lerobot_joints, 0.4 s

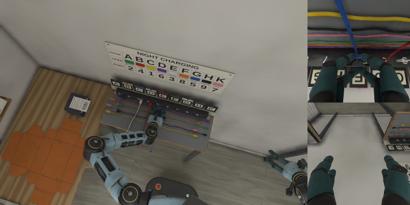R joints 26 77 22 132 -91 109 128, 391 -349 1229, 57 0 -82, 0 100 0, 112, tips 19 -66 131, 19 66 131, -19 66 131, -19 -66 131. L joints 72 61 -109 114 -4 -52 12, 557 244 902, 85 0 -53, 0 100 0, 9, tips 19 11 130, 19 -14 130, -19 -4 130, -19 6 130. Torso joints 740. Base. Camera 150 156 2227, 32 9 -94, 27 -96 0
{"right_j1.pos": 26.2, "right_j2.pos": 76.8, "right_j3.pos": 22.0, "right_j4.pos": 132.0, "right_j5.pos": -91.2, "right_j6.pos": 108.5, "right_j7.pos": 128.3, "right_grip.pos": 100, "right_thumb_x.pos": 18.6, "right_thumb_y.pos": -65.9, "right_thumb_z.pos": 131.1, "right_index_x.pos": 18.6, "right_index_y.pos": 65.8, "right_index_z.pos": 131.2, "right_middle_x.pos": -18.6, "right_middle_y.pos": 65.8, "right_middle_z.pos": 131.2, "right_ring_x.pos": -18.6, "right_ring_y.pos": -65.8, "right_ring_z.pos": 131.2, "left_j1.pos": 71.5, "left_j2.pos": 61.0, "left_j3.pos": -109.1, "left_j4.pos": 113.8, "left_j5.pos": -4.3, "left_j6.pos": -51.8, "left_j7.pos": 11.8, "left_grip.pos": 8, "left_thumb_x.pos": 18.7, "left_thumb_y.pos": 11.1, "left_thumb_z.pos": 129.6, "left_index_x.pos": 18.6, "left_index_y.pos": -14.4, "left_index_z.pos": 130.4, "left_middle_x.pos": -18.6, "left_middle_y.pos": -4.0, "left_middle_z.pos": 129.7, "left_ring_x.pos": -18.6, "left_ring_y.pos": 5.6, "left_ring_z.pos": 129.7, "t1.pos": 740.2, "forward.pos": 0.0, "left.pos": 0.0, "turn_left.pos": 0.0}

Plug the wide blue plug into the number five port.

{"right_j1.pos": 26.1, "right_j2.pos": 76.6, "right_j3.pos": 22.2, "right_j4.pos": 132.1, "right_j5.pos": -91.3, "right_j6.pos": 108.6, "right_j7.pos": 128.3, "right_grip.pos": 100, "right_thumb_x.pos": 18.6, "right_thumb_y.pos": -65.8, "right_thumb_z.pos": 131.2, "right_index_x.pos": 18.6, "right_index_y.pos": 65.7, "right_index_z.pos": 131.2, "right_middle_x.pos": -18.6, "right_middle_y.pos": 65.7, "right_middle_z.pos": 131.2, "right_ring_x.pos": -18.6, "right_ring_y.pos": -65.7, "right_ring_z.pos": 131.2, "left_j1.pos": 73.0, "left_j2.pos": 58.7, "left_j3.pos": -109.8, "left_j4.pos": 110.7, "left_j5.pos": -4.9, "left_j6.pos": -52.1, "left_j7.pos": 12.6, "left_grip.pos": 0, "left_thumb_x.pos": 18.7, "left_thumb_y.pos": -10.7, "left_thumb_z.pos": 117.8, "left_index_x.pos": 18.6, "left_index_y.pos": 20.5, "left_index_z.pos": 108.4, "left_middle_x.pos": -18.6, "left_middle_y.pos": 27.0, "left_middle_z.pos": 106.7, "left_ring_x.pos": -18.6, "left_ring_y.pos": -25.2, "left_ring_z.pos": 106.9, "t1.pos": 740.7, "forward.pos": -0.1, "left.pos": -0.1, "turn_left.pos": 0.0}
